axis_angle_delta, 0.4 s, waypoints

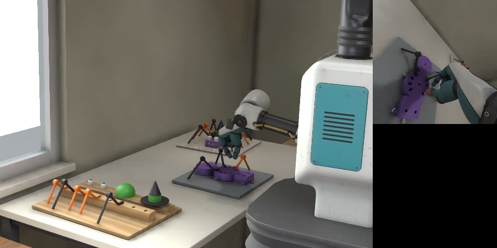R 467 -608 84, -7 -24 -97, 95 -30 1, 0, tips 14 38 123, 16 55 124, 7 43 71, -10 41 63, -21 39 57. Base. Camera -240 1174 663, 43 -87 -24, -89 -45 3

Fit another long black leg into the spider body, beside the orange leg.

position: 3.7 13.0 3.2; rotation: 0.15 0.01 0.99 26.8; gripper: 1.2; thumb: 0.0 -1.0 0.1; index: -0.1 1.1 0.1; middle: 0.0 0.1 0.3; ring: 0.0 0.0 0.4; little: 0.1 -0.1 0.3
base: 0.0 0.0 0.0
